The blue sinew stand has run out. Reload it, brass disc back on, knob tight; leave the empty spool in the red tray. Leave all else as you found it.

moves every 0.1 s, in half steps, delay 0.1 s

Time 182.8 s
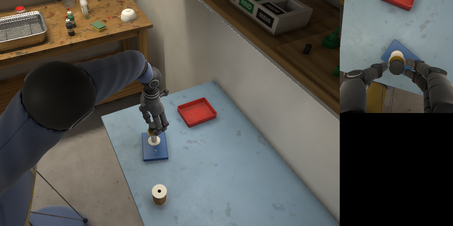C548 R482722429500600501550501413044t500466676i515532678m485532678e449584331

R499500502500606500500
R500502500499604502500e539546493
R499502502499602502500
R496500503500600500500
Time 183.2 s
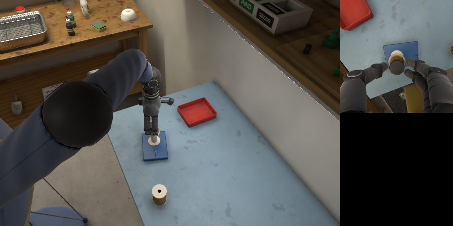C548 R483722429500600500475500403044t500466676i515532678m485532678e456592327

R497500501500600500500
R497502501499600502500e531542500
R499500502499600502500
R499500502498584499500
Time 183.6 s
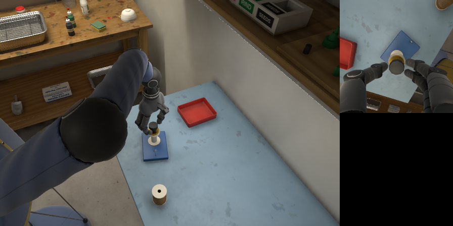C548 R483722429500600501415500447044t500466676i515532678m485532678e462599324

R497500501498546499500
hold
hold
R497500501500500500500
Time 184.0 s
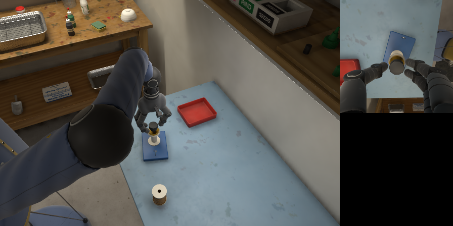C548 R483722429500600500406500465044t500466676i515532678m485532678e463601324

hold
hold
Rt500504500i500494500m500495500
hold
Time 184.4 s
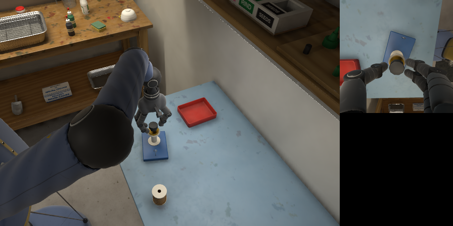C548 R483722429500600500406500465042t500467676i515532678m485532678e463601324

Rt500504500
Rt500504500i500494500m500496500
Rt500504500i500494500m500496500
Rt500499500i500498500m500496500
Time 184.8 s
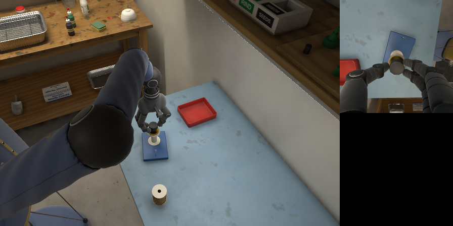C548 R483722429500600500406500465032t500471677i515525679m485526678e463601324

Rt500502500i500497499m500499500
Rt500512496i500490496m500492497
Rt500523492i500482494m500485495
Rt500527489i500479492m500481493
R496498503500484500500t500525490
R496498503500446500500m500482494
R495498502501412498500t500518494i500484495m500487496e484478519
